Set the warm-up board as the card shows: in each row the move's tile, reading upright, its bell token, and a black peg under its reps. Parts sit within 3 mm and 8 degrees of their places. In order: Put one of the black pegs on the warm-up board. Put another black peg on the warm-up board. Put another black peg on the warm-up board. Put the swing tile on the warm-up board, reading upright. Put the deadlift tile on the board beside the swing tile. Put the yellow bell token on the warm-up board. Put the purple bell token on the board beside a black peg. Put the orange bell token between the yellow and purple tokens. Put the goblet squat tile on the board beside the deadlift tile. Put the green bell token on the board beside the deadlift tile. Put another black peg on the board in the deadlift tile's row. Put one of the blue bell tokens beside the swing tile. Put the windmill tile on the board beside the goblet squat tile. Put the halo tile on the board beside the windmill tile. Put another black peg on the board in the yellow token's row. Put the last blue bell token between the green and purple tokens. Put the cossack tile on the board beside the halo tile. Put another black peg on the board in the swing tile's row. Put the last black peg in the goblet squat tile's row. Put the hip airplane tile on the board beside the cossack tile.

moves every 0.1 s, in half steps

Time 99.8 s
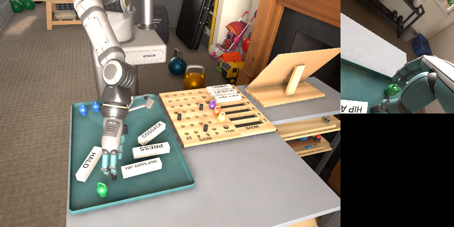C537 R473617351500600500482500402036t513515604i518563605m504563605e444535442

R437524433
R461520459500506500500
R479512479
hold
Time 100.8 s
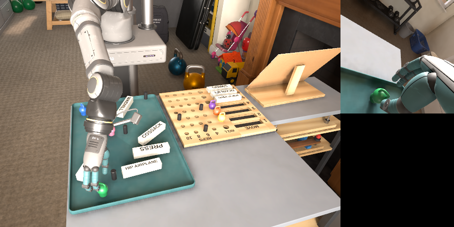C537 R466621344500600500479500402036t513515604i518563605m504563605e445546439

R500546500
R500542500
R501536502t500503500i500497500m500497500
R500522500t500506500i500495500m500495500
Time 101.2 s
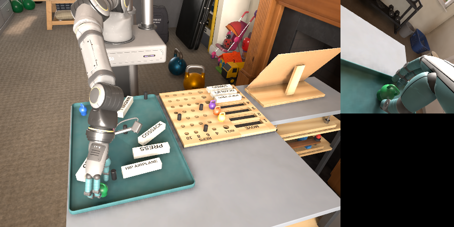C537 R466628344500600499479499402035t513515604i518563605m504563605e446550439

R501514502m500495500
R500506500t500505500i500495500m500495500
Rt500504500i500495500m500495500
Rt500504500i500495500m500495500
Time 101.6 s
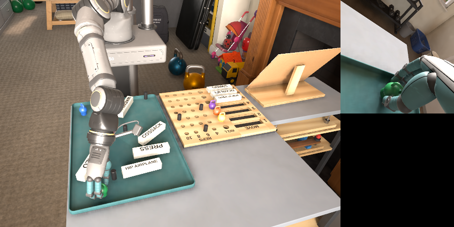C537 R466630344500600499479499402023t513521604i518557605m504557605e446551439

Rt500499500i500501500m500497500
Rt500504499i500498499m500499499
Rt501509498i500495499m500499499
Rt500507498i500496499
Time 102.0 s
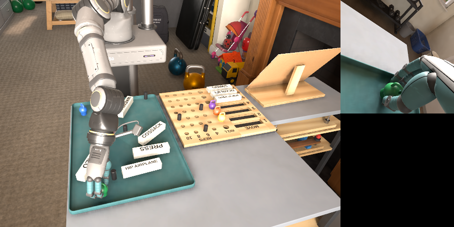C537 R466630344500600499479499402022t513521604i518556605m504555605e446552439

Rt500506499i500496499m500498499
R500496500
R500482500
R501464504
